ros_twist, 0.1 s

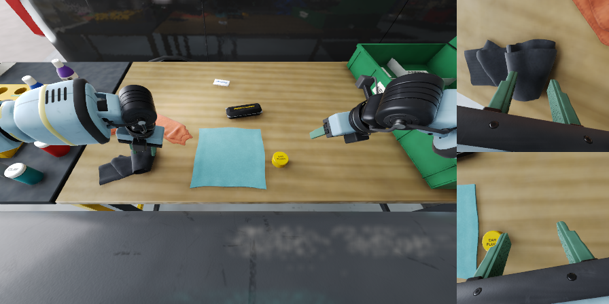R 468 -287 140, 42 7 -91, 18 -98 1, 65. L 452 276 65, 3 35 -94, 7 -94 -35, 44. Base. Head 0 58. Camera 164 0 517, 53 0 -85, 0 -100 0

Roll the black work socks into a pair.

right_twist: {linear: {x: 0.000, y: 0.000, z: 0.000}, angular: {x: 0.00, y: 0.00, z: 0.00}}
right_gripper: {position: 0.065}
left_twist: {linear: {x: 0.001, y: 0.004, z: -0.078}, angular: {x: -0.08, y: -0.01, z: -0.13}}
left_gripper: {position: 0.044}
cmd_vel: {linear: {x: 0.000, y: 0.000}, angular: {z: 0.00}}
head: {pan: 0.00, tilt: 0.00}
